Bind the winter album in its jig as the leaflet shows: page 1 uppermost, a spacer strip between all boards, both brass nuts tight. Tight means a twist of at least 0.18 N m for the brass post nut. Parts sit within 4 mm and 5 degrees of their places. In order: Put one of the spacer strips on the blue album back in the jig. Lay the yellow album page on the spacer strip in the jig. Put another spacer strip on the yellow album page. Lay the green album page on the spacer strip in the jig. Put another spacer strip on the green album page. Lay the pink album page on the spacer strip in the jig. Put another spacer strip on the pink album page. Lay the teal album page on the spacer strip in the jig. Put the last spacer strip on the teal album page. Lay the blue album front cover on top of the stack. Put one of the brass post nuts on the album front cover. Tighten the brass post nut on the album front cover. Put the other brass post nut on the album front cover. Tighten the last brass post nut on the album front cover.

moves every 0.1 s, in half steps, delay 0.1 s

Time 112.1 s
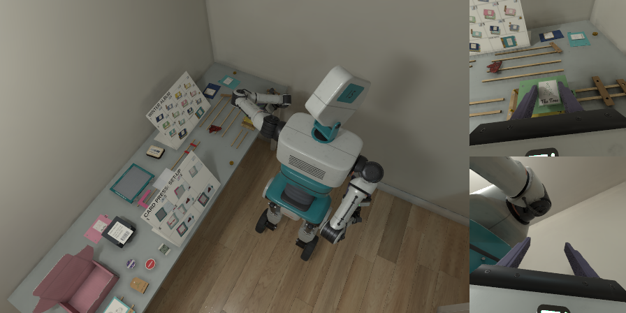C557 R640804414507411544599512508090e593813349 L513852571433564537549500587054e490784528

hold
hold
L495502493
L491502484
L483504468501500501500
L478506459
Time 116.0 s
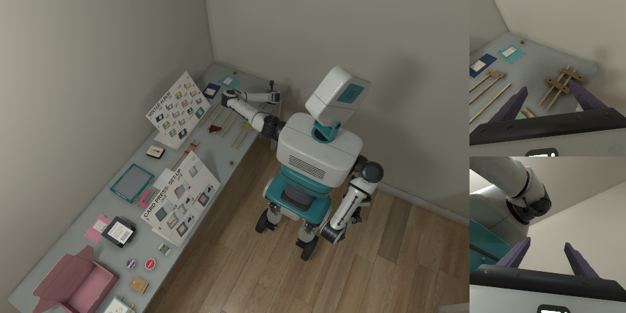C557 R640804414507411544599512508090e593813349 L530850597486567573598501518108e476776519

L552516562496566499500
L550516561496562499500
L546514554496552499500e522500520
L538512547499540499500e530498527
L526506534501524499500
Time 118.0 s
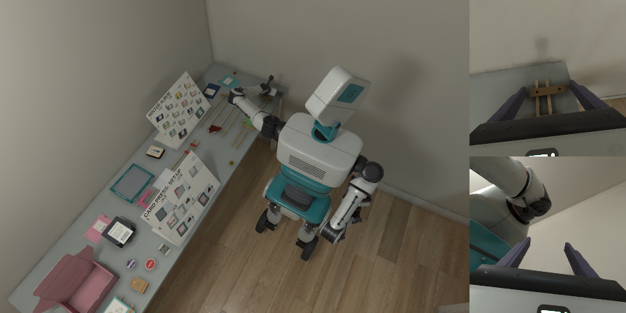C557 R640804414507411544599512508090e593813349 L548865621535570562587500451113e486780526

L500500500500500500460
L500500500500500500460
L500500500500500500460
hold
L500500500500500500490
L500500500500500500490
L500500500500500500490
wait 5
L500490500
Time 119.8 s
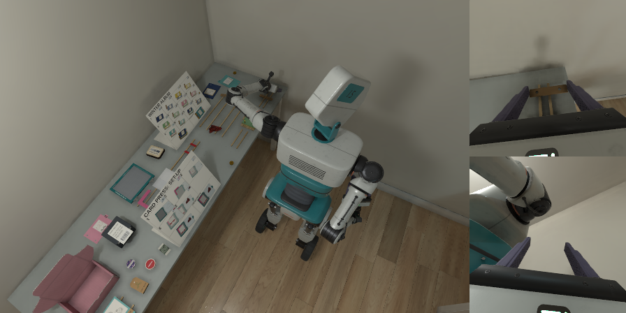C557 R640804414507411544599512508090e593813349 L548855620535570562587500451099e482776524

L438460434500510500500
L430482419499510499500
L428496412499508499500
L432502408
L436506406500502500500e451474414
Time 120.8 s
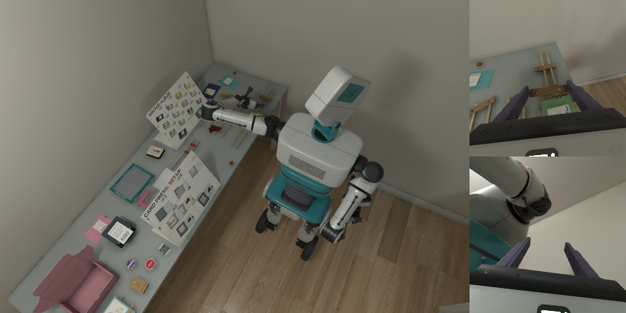C557 R640804414507411544599512508090e593813349 L514848576541569560582501443099e454759483

L467520417497492500500
L481518435497490500500
L487516446497490500500
L493512462497492500500
L499508477496494502500
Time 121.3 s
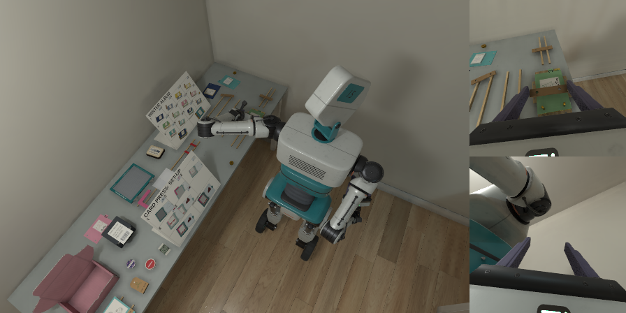C557 R640804414507411544599512508090e593813349 L506853555537569562586500448099e451764458

hold
L500502497
hold
hold
hold
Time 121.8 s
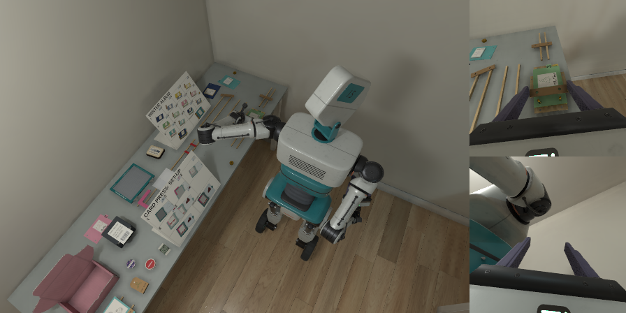C557 R640804414507411544599512508090e593813349 L505854552535571562587500451099e452767454

L494502492
L489506482
L488512481
L491518486
L495518493
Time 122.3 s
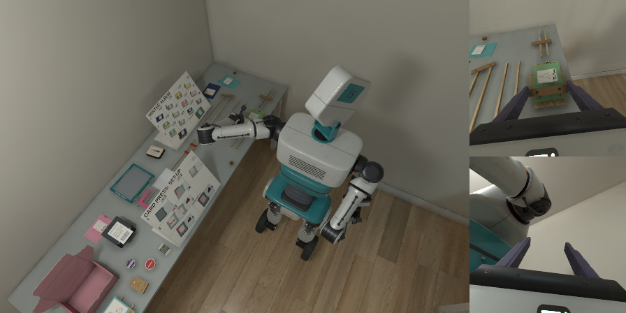C557 R640804414507411544599512508090e593813349 L503855549535571562587500451099e452765452

L499514499
hold
hold
hold
L500512500
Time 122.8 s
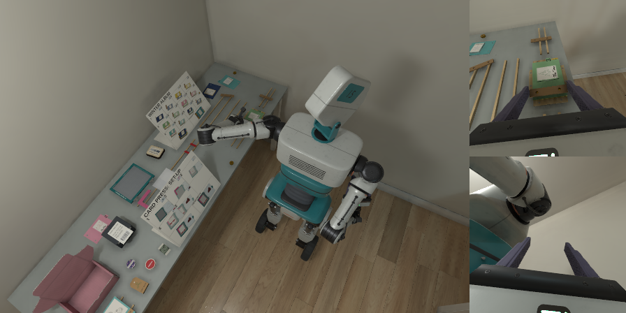C557 R640804414507411544599512508090e593813349 L503858549535571562587500451099e452766452

L500524500
L501526501
L500520500501500501514
L500512500
hold
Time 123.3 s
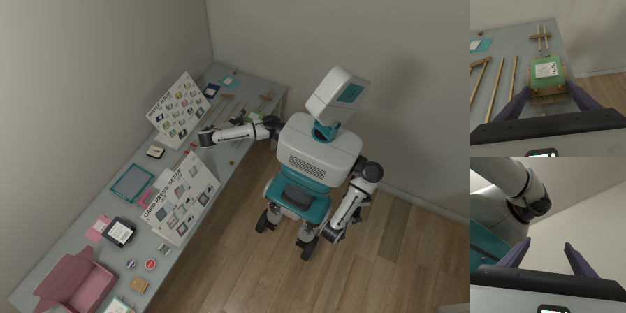C557 R640804414507411544599512508090e593813349 L503863549535570562587501451099e452772452

hold
hold
hold
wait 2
L500492500
L500480500
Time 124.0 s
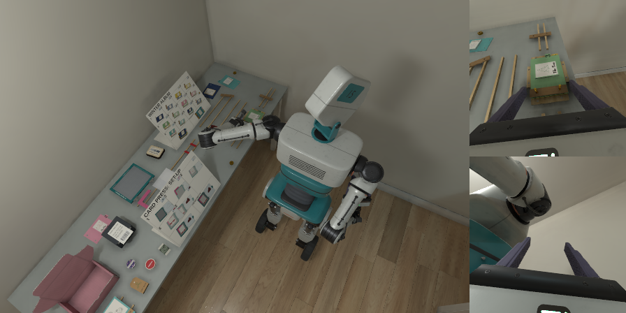C557 R640804414507411544599512508090e593813349 L503863549534570562587501451113e452772452

L499458499
L493440499499498499491
L473434503496490502500e503422497
L448440507495484503476e508422497
L418456511492476503500e511430497
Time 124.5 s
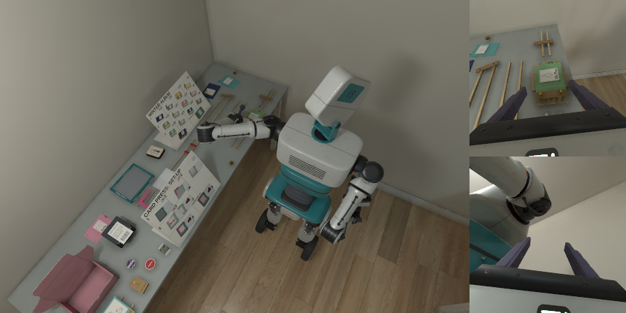C557 R640804414507411544599512508090e593813349 L500851549532572562589500454113e452759451

L400474513492470503462e511446499
L392482514489468503500e510458501
L390484512489468503500e509468502
L392484511489468503500
L392484511487466502500
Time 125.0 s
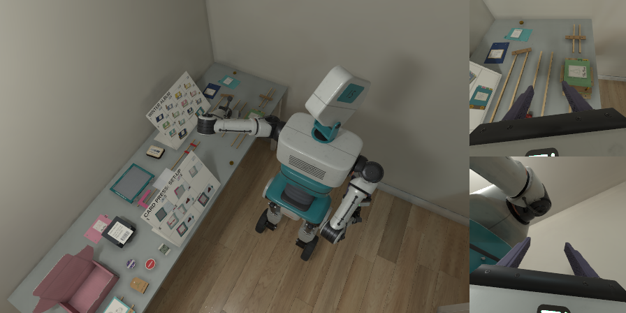C557 R640804414507411544599512508090e593813349 L475843552513578561598500478075e455744452

L392484511487466502500
L397484510489468501500
L411486507492474501500e498504511
L431490506493480502500e496508510
L456494504494486500500e498504509
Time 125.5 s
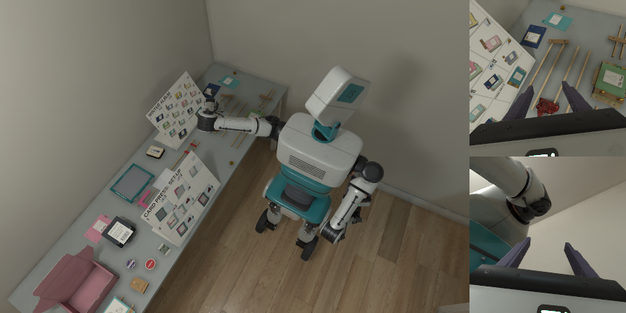C557 R640804414507411544599512508090e593813349 L447839554496585553600499507075e456743454

L476496503497492500500e501498508
hold
hold
hold
B497500499
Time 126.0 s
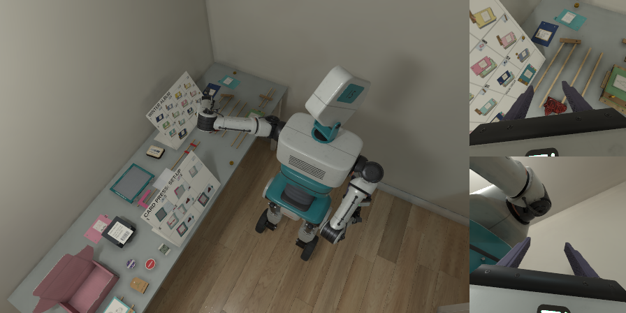C557 R640804414507411544599512508090e593813349 L441838555493586551599500514075e455743456

B488500494
B475500488
B462501483
B451501478
L500500500 B444501474
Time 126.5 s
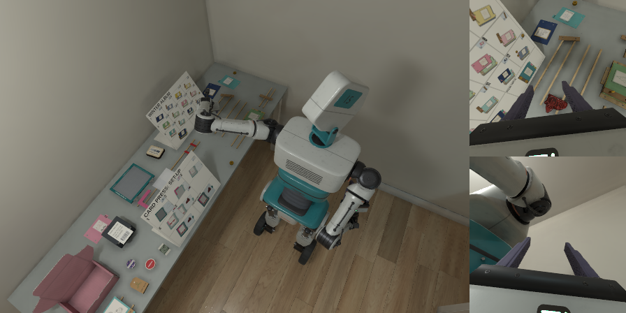C557 R635804404508411544599512505090e585813340 L440838551494586551599500511075e451743451

B439501472
B437502471
B439502471
B443502473
B450501476
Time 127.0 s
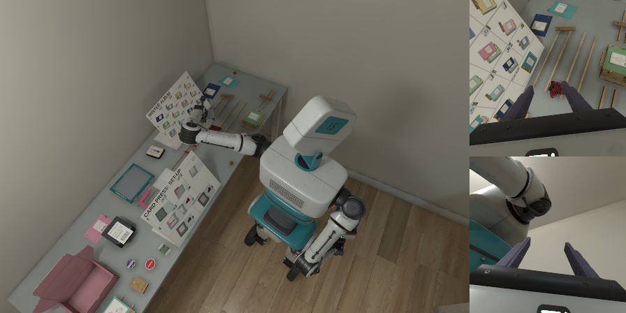C557 R613804370513411543599512494090e558813313 L435838537500586551600500501075e436743438

B459501481
B470500486
L499502501 B483500492
B493500499
L501500501 B491500511
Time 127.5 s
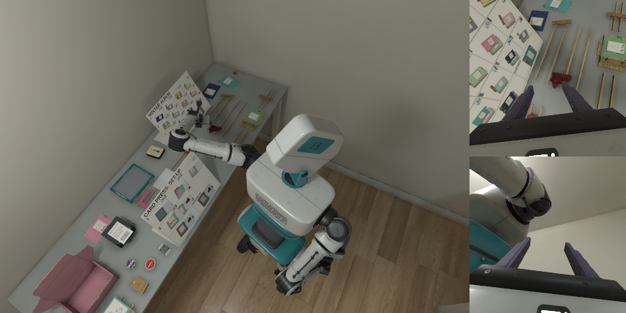C557 R598804351516411542599512488090e539813297 L432838529503586551600500494075e426743430

B480500525
L496498496 B466499540
L493498493 B455498552
R499500499 B447497561
L500500497 B442496568
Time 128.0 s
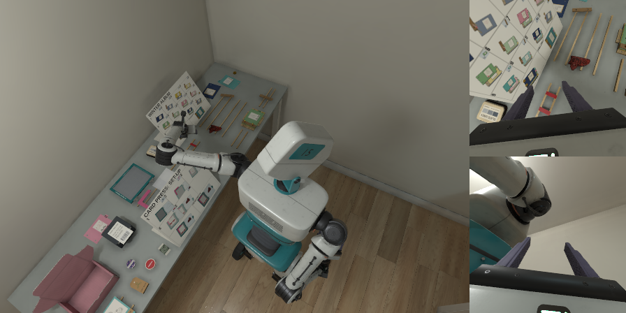C557 R591804349511411543599512499090e539813288 L406838507497586551600500505075e411743407

L499500499500498500500 B439496572
B439496572
B442496568
B447497562
B455498553
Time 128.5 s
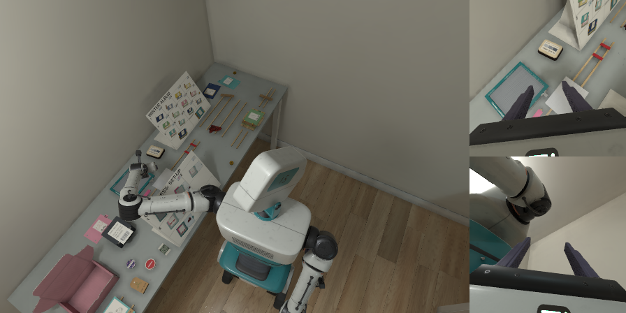C557 R576804338499410545596511525090e541813266 L355838442484586548595500532075e387743347

L503500503 B465498542
B476499529
B489500514
R501500501 L500502506
hold
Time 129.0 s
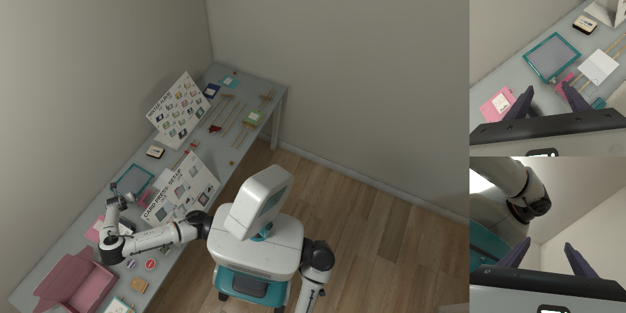C557 R569804331493410544592512538090e545813255 L336838402477586546589500545075e381743314

L500500503500502500500
hold
L500500497500500500500
hold
hold
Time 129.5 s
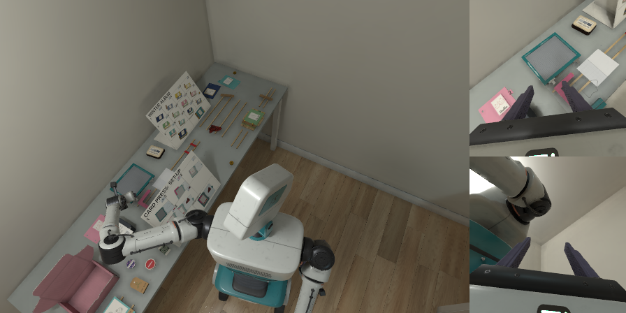C557 R570804331493411544592512538090e545813255 L337838404477586546590500544075e381743315

hold
L493498496500498500500
L484496491500494500500
L465492479500484500500
L443488465500474500500
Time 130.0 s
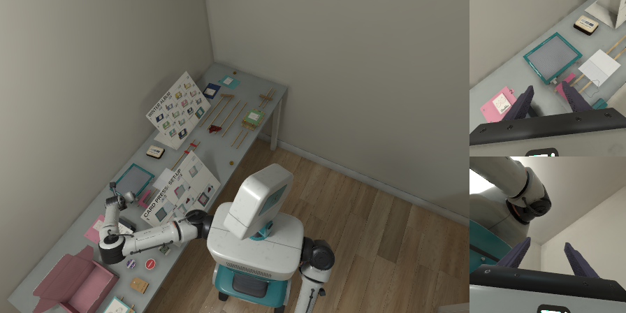C557 R570804331493411544592512538090e545813255 L335838403476586545589500546075e381743314

L419484452499464499500
L403490443499458499500
L400508441500456500500
L404530442500456500500e483518525
L415554448500462500500
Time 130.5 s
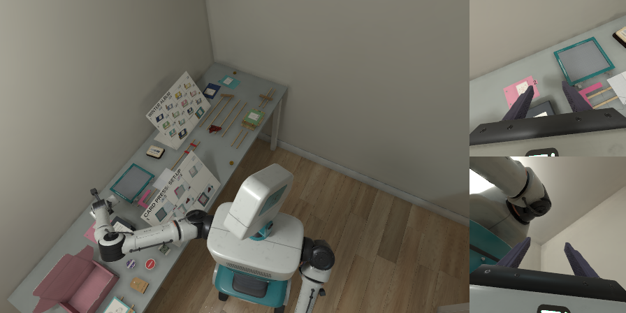C557 R570804331493411544592512538090e545813255 L313836390464586535569499573075e381741317

L425572455500470500500
L435578461499478501500
L446572468499486501500
L463550478499492501500
L481528488
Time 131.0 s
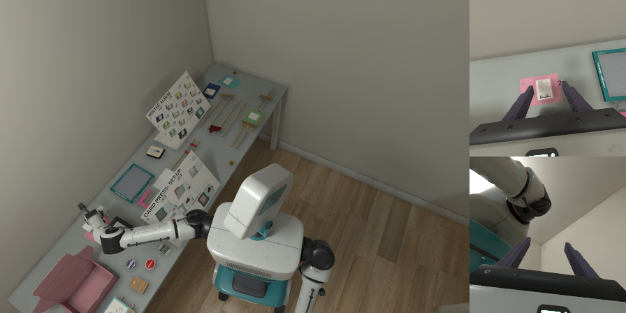C557 R570804331493411544592512538090e545813255 L294854378457587524548499588075e374755325

L493512496
hold
hold
hold
hold
L499508501
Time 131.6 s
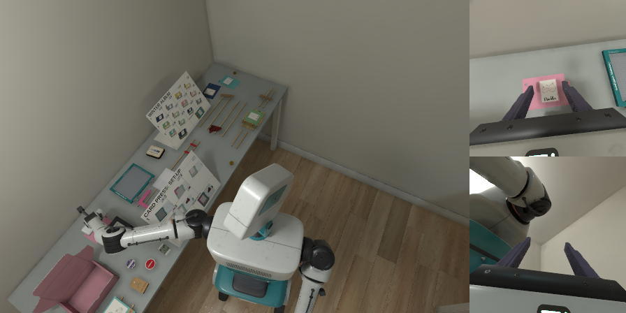C557 R570804331493411544592512538090e545813255 L291858376456587523547500588075e374758326

L496518502
L493536502
L492546503
L493536505
L497520503
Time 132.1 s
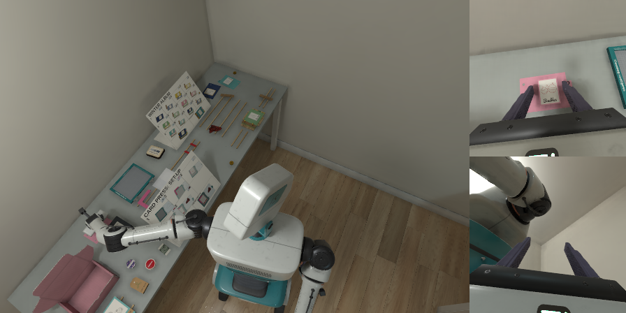C557 R570804331493411544592512538090e545813255 L290865377456587524547500588075e373764329

L500508500
L500504500
hold
L500504500500500500460
L500504500500500500460
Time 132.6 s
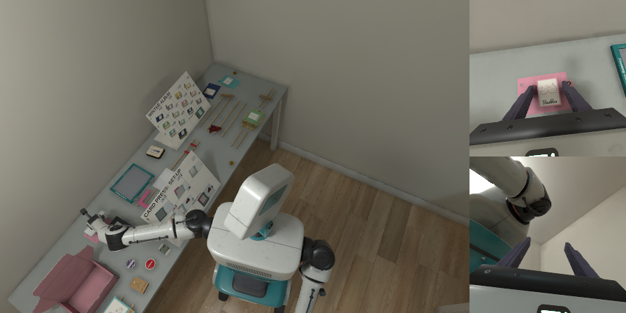C557 R570804331493411544592512538090e545813255 L289867377456587523547500588075e372766330

L500504500500500500460
hold
L500504500501500499460
L500504503501500499490
L500504503501500499490
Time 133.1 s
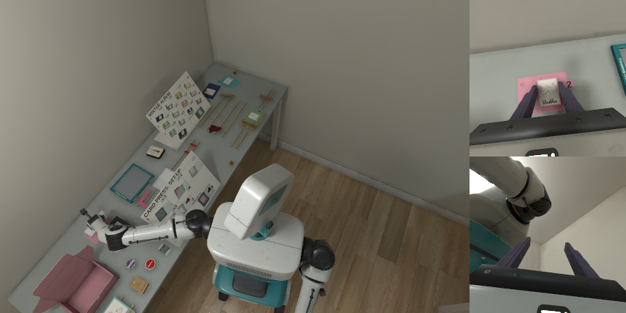C557 R570804331493411544592512538090e545813255 L289867377456586523547500589055e372765330

L501504501501500499490
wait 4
L501494501
L501482501
L500454500e505474483
L502428504e509456478
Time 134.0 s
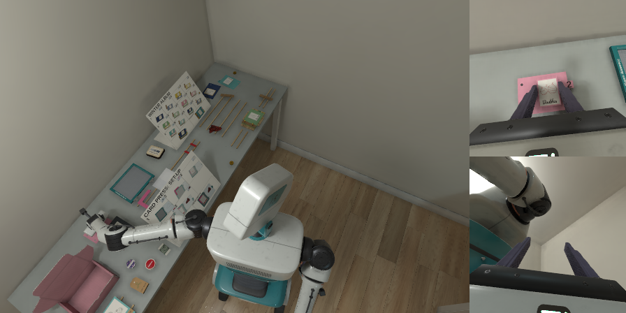C557 R569804331493411544592512538090e545813255 L290864377456587524546499589055e373762328

L508414518500502500500e510446482
L515412535e508446494
L527422556499506499500e506454505
L543436573499508499500e508458509
L560452574500508497500
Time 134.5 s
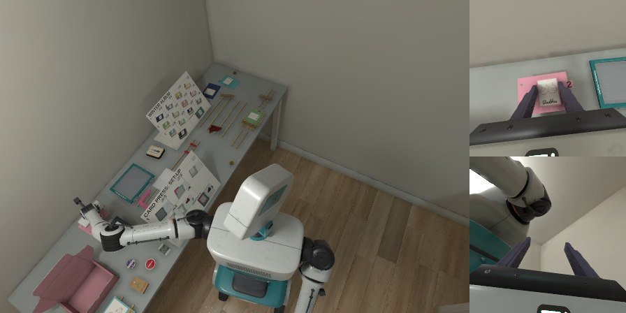C557 R570804331493411544592512538090e545813255 L293844384457587524548500587055e375751327

L575464569500510497500
L589476560500510497500
L598488552500510497500
L603496546500510497500
L607502542500512497500e510474504
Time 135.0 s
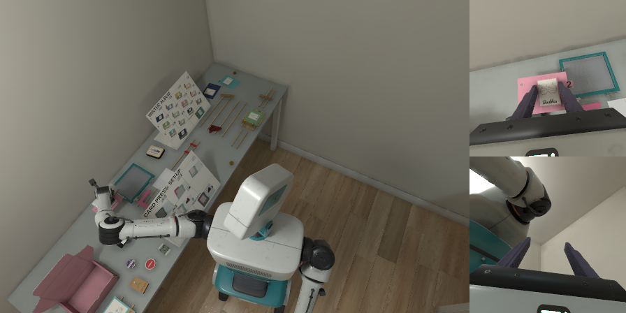C557 R570804331493411544592512538090e545813255 L314835402460588527555500583055e378739330

L606504540498512496500e507484504
L604504539498512496500e503490508
L596506537497510497500e499496513
L584506532499508499500
L558506522500506497500
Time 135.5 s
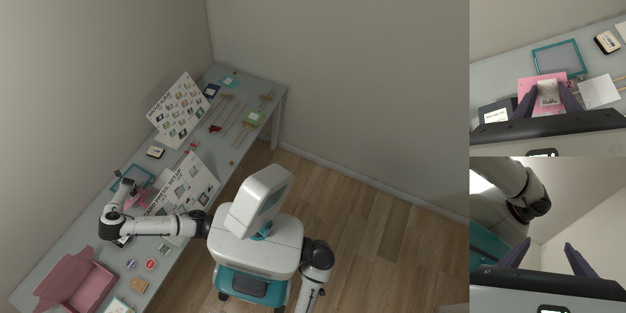C557 R570804331493411544592512538090e545813255 L342835413465589529564500577055e379734332

L530502511
hold
L501500501
hold
hold
L500500500 B502500498
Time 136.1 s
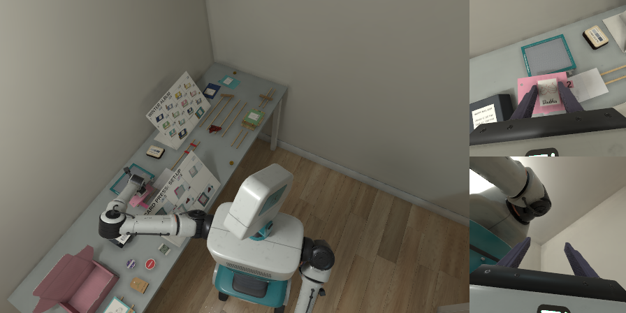C557 R570804331493411544592512538090e545813255 L351836416467589530566499575054e379734334

B509500491
B518500480
L502500504 B527499469
L503500505 B536499460
B544498452
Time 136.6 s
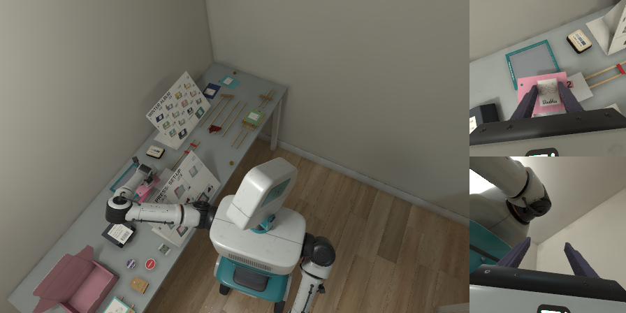C557 R573804335496411545594512531090e543813260 L361836436469589532571499570054e382734347

R501500501 B551497444
B557497437
L501500501 B561496432
R500500500 B565496428
B567495425
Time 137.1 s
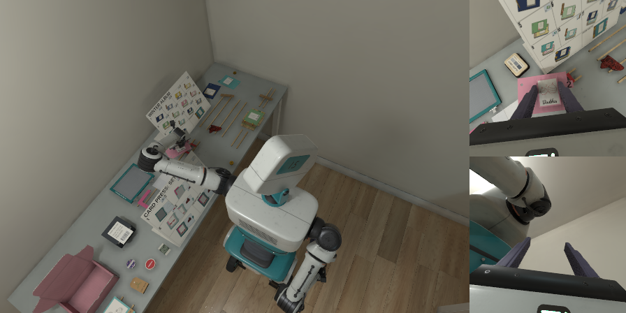C557 R586804347507411544599512509090e540813279 L403836494477589538585499552054e402734400

L501498501 B568495423
L503498500 B568495423
B567495425
B564496428
B560496433
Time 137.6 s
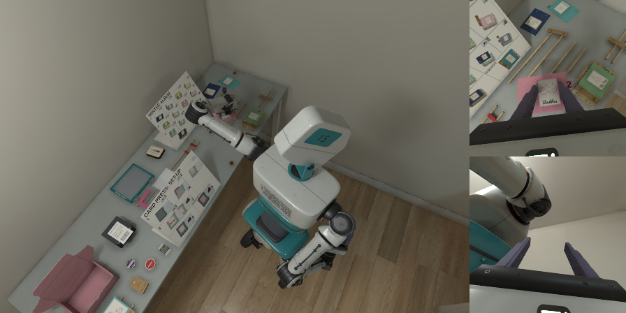C557 R606804357519411541597512480090e542813305 L473836550489589543597500526054e444734461

B555497439
B549497446
L499500499 B541498453
L496500499 B533499462
R499500499 B525500472
